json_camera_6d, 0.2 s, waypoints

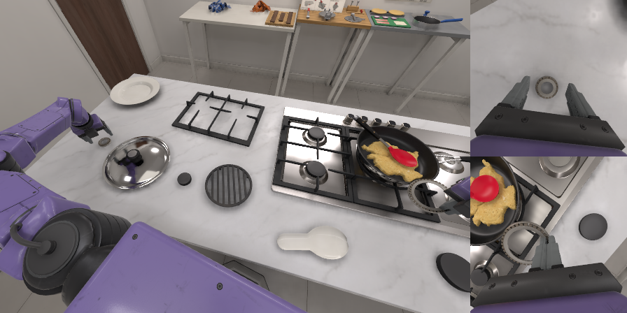R 569 136 482, 29 43 86, 50 70 -51, 4. L -598 -91 804, -21 31 93, 82 -46 34, 72. Base. Head 25 54. Camera 1547, 0 -59 -81
{"right": {"position": [0.569, 0.136, 0.482], "rotation": [0.819, -0.574, 0.014, 0.499, 0.699, -0.513], "gripper": 0.004}, "left": {"position": [-0.598, -0.091, 0.804], "rotation": [-0.535, -0.830, 0.158, 0.819, -0.464, 0.338], "gripper": 0.072}, "base": [0.000, 0.000, 0.000], "head": [0.436, 0.941]}

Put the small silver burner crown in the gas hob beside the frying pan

{"right": {"position": [0.569, 0.136, 0.481], "rotation": [0.819, -0.574, 0.013, 0.498, 0.699, -0.513], "gripper": 0.000}, "left": {"position": [-0.599, -0.082, 0.819], "rotation": [-0.533, -0.832, 0.155, 0.820, -0.463, 0.336], "gripper": 0.072}, "base": [0.000, 0.000, 0.001], "head": [0.435, 0.941]}
